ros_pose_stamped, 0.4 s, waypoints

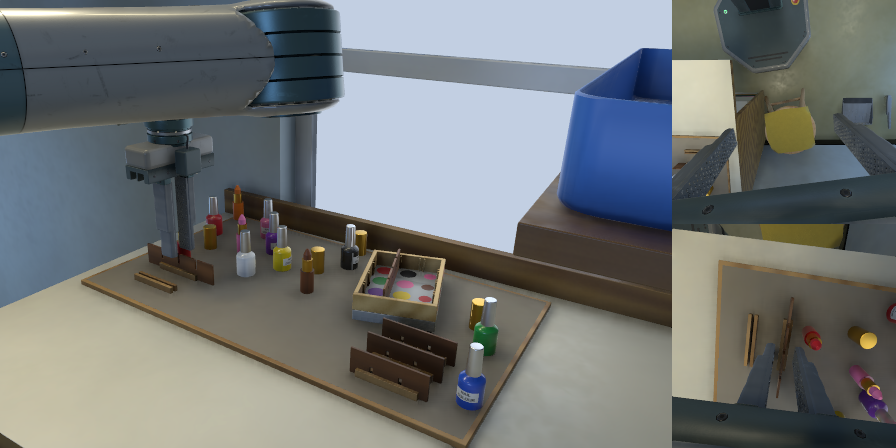R 557 -264 57, 0 0 -100, 98 -17 0, 24. L 354 72 325, 0 0 -100, 0 100 0, 128. Base. Camera -109 -792 419, 87 34 -36, 38 -92 3
right_pose: {position: {x: 0.5570, y: -0.2644, z: 0.0572}, orientation: {x: -0.766, y: -0.642, z: 0.001, w: 0.000}}
right_gripper: {position: 0.0244}
left_pose: {position: {x: 0.3544, y: 0.0724, z: 0.3251}, orientation: {x: 0.001, y: -1.000, z: -0.001, w: 0.001}}
left_gripper: {position: 0.1280}
base: {forward: 0.0000, left: 0.0000, turn_left: 0.000}

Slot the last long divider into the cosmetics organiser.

right_pose: {position: {x: 0.5579, y: -0.2650, z: 0.0360}, orientation: {x: -0.767, y: -0.642, z: 0.001, w: 0.000}}
left_pose: {position: {x: 0.3548, y: 0.0725, z: 0.3249}, orientation: {x: 0.001, y: -1.000, z: 0.000, w: 0.001}}
